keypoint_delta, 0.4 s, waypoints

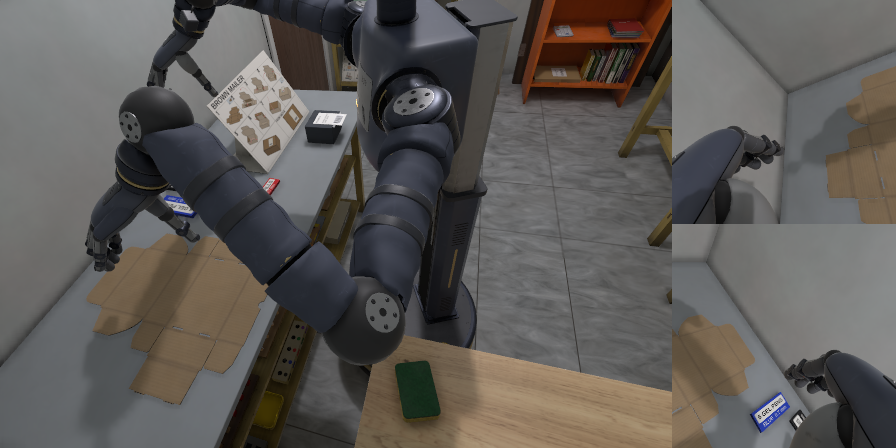R -377 364 755, 0 100 0, -99 0 -15, 96, tips 15 -12 123, 21 106 124, 4 106 125, -13 107 122, -28 104 102. L -322 387 346, 0 100 0, 99 0 16, 96, tips 15 12 123, 21 -106 124, 4 -106 125, -13 -107 122, -28 -104 102. Base. Camera 1583, -9 73 68, 99 12 0

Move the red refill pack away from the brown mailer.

R501500499501499500501499500 L502499500499501499499500499 B551496415
